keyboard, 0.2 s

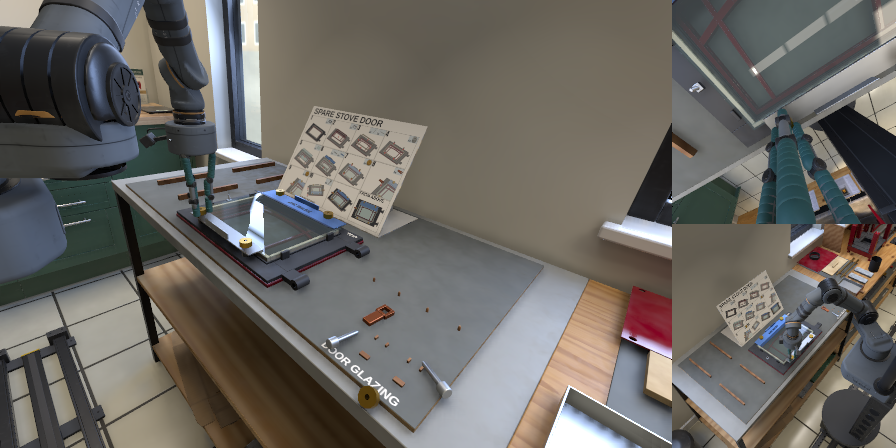R -305 322 727, 0 100 0, 82 0 -57, 23. Base. Camera 385, 3 43 90, 100 -7 0

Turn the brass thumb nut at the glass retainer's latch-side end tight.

> w1 e24 x9
